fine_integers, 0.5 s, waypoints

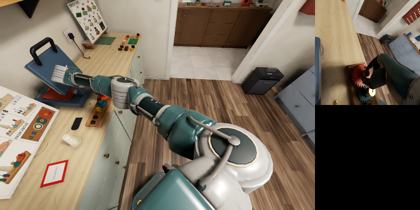R 698 -109 67, 0 0 -100, 1 -100 0, 12, tips 16 29 124, 15 68 125, 6 45 63, -10 42 56, -22 42 51. Base. Camera 111 -50 573, 45 -40 -80, -66 -75 0
69796,-10864,6675,31415,218,75,1166,1566,2948,12383,1500,6756,12511,628,4473,6316,-1017,4188,5617,-2187,4173,5108,0,0,0

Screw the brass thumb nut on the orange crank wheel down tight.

69673,-10958,6684,28898,12342,42,1268,1565,2816,12394,1500,6756,12411,623,4427,6363,-1032,4188,5611,-2126,4109,5112,5,2,2
